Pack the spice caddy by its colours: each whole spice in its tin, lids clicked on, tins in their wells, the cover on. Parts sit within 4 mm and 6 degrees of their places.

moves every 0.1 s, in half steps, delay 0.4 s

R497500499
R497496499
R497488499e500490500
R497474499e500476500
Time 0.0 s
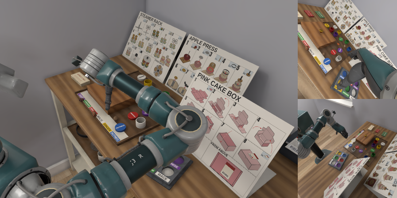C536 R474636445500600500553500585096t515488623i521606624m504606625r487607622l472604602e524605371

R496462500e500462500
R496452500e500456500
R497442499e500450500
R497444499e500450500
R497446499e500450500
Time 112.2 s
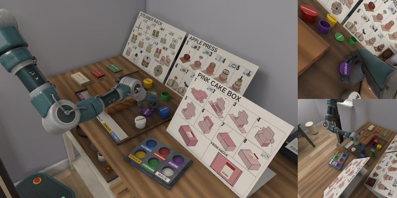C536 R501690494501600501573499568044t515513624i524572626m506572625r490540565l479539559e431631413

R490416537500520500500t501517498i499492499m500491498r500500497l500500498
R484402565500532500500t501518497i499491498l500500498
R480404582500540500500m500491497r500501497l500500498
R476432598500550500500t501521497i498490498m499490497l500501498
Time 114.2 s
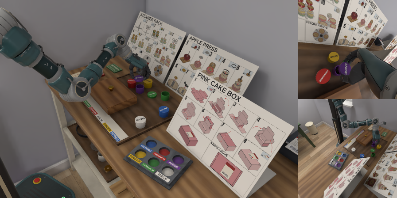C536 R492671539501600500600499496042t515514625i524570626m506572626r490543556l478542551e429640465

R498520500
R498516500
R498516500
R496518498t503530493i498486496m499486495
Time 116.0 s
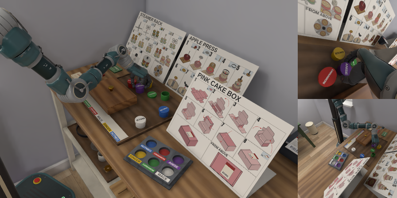C536 R493683539501600500600499497046t514511624i525571625m506573625r490543556l478542551e427642466

R535468475500468500500t501502500l500499503
R552472463500454500500r500501503l500500502
R558478459500450500500t500502500r500500502
R550482465500456500500r500500502l501500502
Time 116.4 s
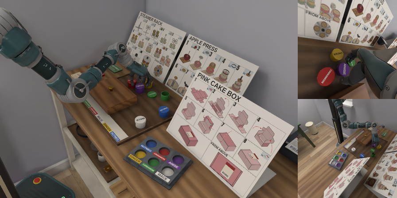C536 R494679538501600500600499500063t515506624i524584625m506584625r490541560l478540555e428641464

R535490475500468500500r500499502l500500502
R517492486500480500500l500500502
Rr500499501
hold
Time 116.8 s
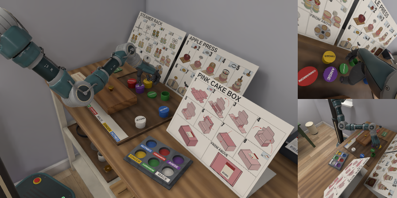C536 R503675532501600500596499528061t515508624i524584625m506585625r490541564l478540557e434639455

Rl501499501
hold
hold
hold
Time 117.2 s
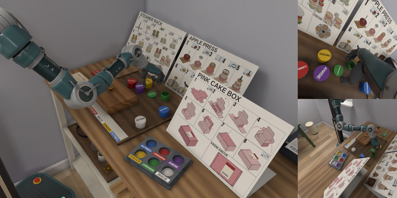C536 R507674529501600500592499539061t515509624i524584625m506585625r490540566l479539560e438636450

hold
R496498498
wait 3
R498516500
R498536498
R496560498
R498568498
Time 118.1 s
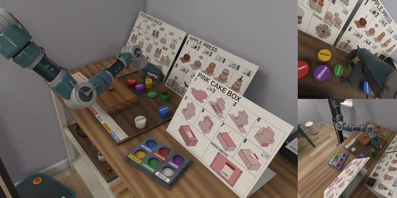C536 R507674529501600500592499539061t515509624i524584625m506585625r490540566l479539560e438636449

R498560498
R498540498
R496520500
hold
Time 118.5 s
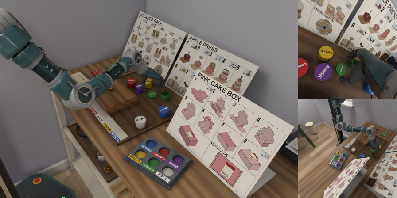C536 R507685529501600500592500539061t515509624i524584625m506585625r490540566l479539560e436638450

hold
Rt500503500i500497500m500497500
Rt500505500i500495500m500495500
Ri500495500
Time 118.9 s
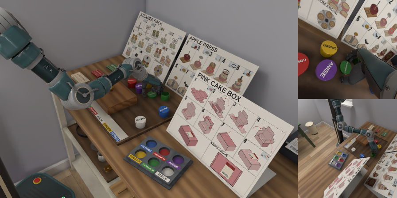C536 R507690529501600500592499539061t515509624i524584625m506585625r490540566l479539560e435638451

Ri500495500m501495500
Rt501505500i500495500m501495500
Rt501505500i500495500m500495500
Rt501505500i500495500m500495500
Rt500505500i500495500m500495500
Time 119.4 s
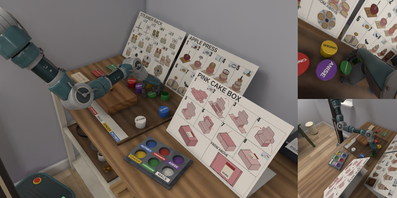C536 R507690529501600500592499539055t514510624i524580625m506580625r490540566l479539560e435638451

Rt500505500i500495500m500495500
Rt500501500i500495500m499500500
Ri500495500m500501500
Rt501505500i500498500m500498500
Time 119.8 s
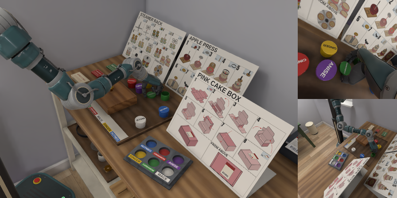C536 R507690529501600500592499539048t515512624i524576625m506575625r490540566l479539560e435638451

R496502498500500500500t501514499i499495499m500493499r500501498l500501498
Rt502522497i499491498m500490497r500500497l500500497
R496500498t502524496i499489497m500490496l501500497
R498490500t502525495i499488497m500489496r500500497l501500497
R500472500r500500497e511490493
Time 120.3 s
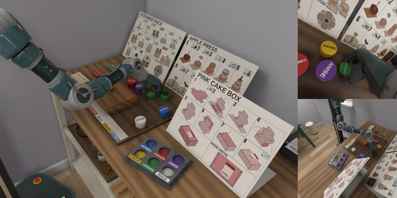C536 R507690529501600500592499539045t515512624i524572626m506572626r490540566l479539560e435639451

R506440497t502524496r500500497l500500498
R511414493r500500497l500500498
R521398490
R531402487r499501497l500501498
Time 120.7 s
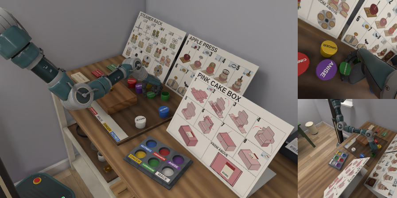C536 R507690529500600500592499539042t515514624i524571625m506571625r491540563l479539556e435639451

R554440477
R567486470
R557514475r500501499l500501499
R536516483
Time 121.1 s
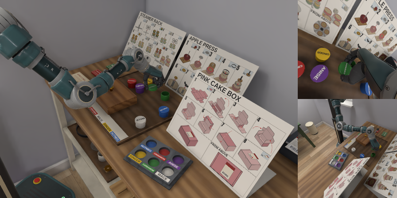C536 R510675528501600500592499539042t515514624i525571625m506571625r491540559l479539554e439635449

R515508493
Rr500501499l500501499
hold
hold
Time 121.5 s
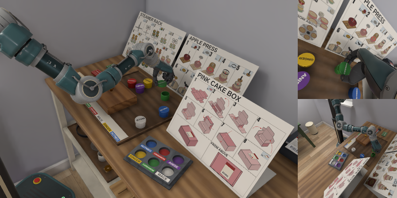C536 R522669523500600500592500539042t515514624i525571625m506571625r490541557l479541552e445630450

R498512500t502528494i498487497m499487496r500501500
R500528502t503535491i497483496m499484495
R502544502t503536490i497483495m499484494
R502550502t504537490i497481495m500483494
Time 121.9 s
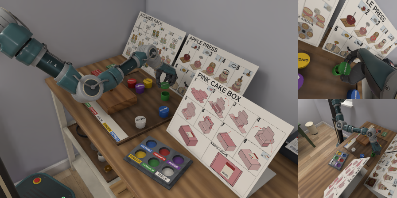C536 R524670522501600500592499539042t515514624i525571625m506571625r490542556l478542551e445629450

R500544500
R498532500
R498522500t503537490
R496518500
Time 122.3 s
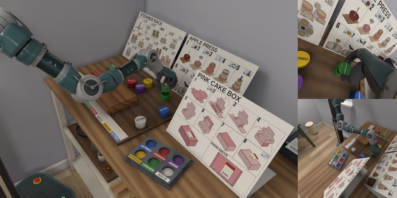C536 R525677523501600500592499539041t515515624i524571625m505571625r490543556l478542551e444630451

R496514500
R496518498
hold
hold
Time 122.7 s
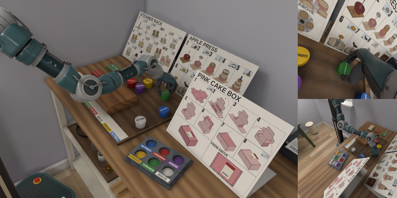C536 R525683523501600500592499539041t514514624i524570626m506570625r490543556l478542551e443631453

hold
R496502498t504536491i498483495m500484495
R496490498t503533492i498485495m500486495
R496476498t503530493i498485496m500486496
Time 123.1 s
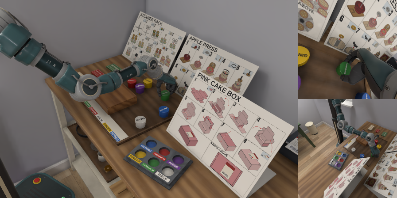C536 R525684523501600501592498539041t514514624i524570626m506570625r490543556l478542551e443631454

R494460495t503529494i498486496m499487496
R490436475500504500500t503528494
R487424450500506500500t503525495i498488497m499488496
R484428420500510500500
R480446398500512500500
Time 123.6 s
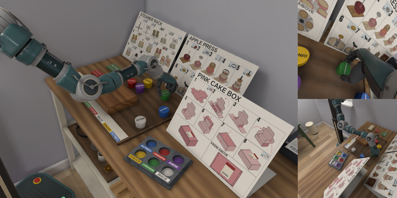C536 R525683523501600500592499539041t514514624i524570625m507570625r490543556l478542551e443631453

R477468383500514500500i498487497e486492394
R476486379500514500500
R476494377500514500500
R476498377500514502500
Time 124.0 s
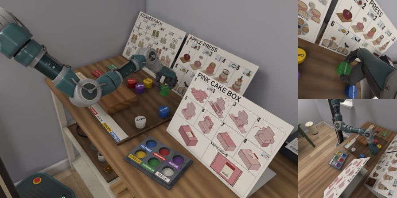C536 R523668512501600500594499534042t515514624i524571625m506571626r490543556l478542551e443630438

R476498377500514502500
R476498377498514502500
R476498377498514500500
R476498377498514500500
